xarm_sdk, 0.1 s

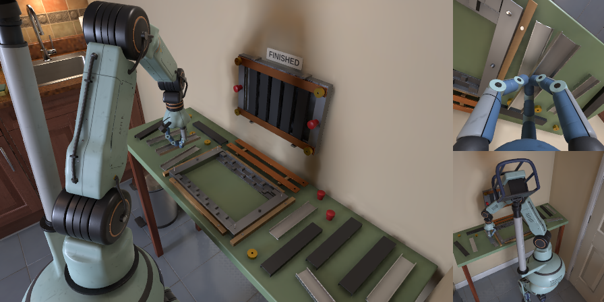R 342 291 71, 0 1 -100, 2 100 1, 0, tips 0 -8 147, 6 5 146, -6 5 146. Base. Camera -67 -503 677, 50 63 -59, 78 -63 -2
arm.set_servo_cartesian([341.9, 290.7, 70.6, 179.6, 0.0, 179.0])
arm.set_gripper_position(0)
arm.move_thumb(0.0, -8.4, 146.6)
arm.move_index(5.9, 4.8, 146.1)
arm.move_middle(-5.9, 4.8, 146.3)
base.move(0.0, 0.0, 0.0)

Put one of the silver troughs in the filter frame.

arm.set_servo_cartesian([349.9, 236.5, 70.9, 180.1, 0.0, 179.5])
arm.move_thumb(0.0, 2.9, 140.9)
arm.move_index(-5.9, -3.2, 138.0)
arm.move_middle(6.8, -3.4, 138.2)
base.move(-0.2, 0.2, 0.0)
